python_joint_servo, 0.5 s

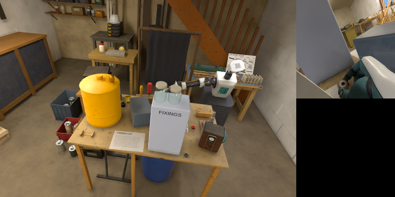R joints 41 72 73 106 -39 25, 635 -596 85, 64 63 -44, 76 -63 19, 4, tips 15 34 124, 15 61 125, 6 45 62, -10 43 56, -22 42 51. Torso joints 114. Base. Camera 1801 -569 1038, -81 -13 -57, -19 98 5
arm.servo_j([0.720, 1.263, 1.278, 1.850, -0.680, 0.445])
arm.gripper.move(0.004)
arm.move_thumb(0.015, 0.034, 0.124)
arm.move_index(0.015, 0.061, 0.125)
arm.move_middle(0.006, 0.045, 0.062)
arm.move_ring(-0.010, 0.043, 0.056)
arm.move_little(-0.022, 0.042, 0.051)
torso.move(0.114)
base.move(0.000, 0.000, 0.000)

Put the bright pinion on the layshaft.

arm.servo_j([0.864, 1.267, 1.244, 2.086, -0.648, 0.532])
arm.gripper.move(0.000)
arm.move_thumb(0.017, 0.048, 0.119)
arm.move_index(0.017, 0.049, 0.121)
arm.move_ring(-0.010, 0.043, 0.055)
arm.move_little(-0.021, 0.042, 0.051)
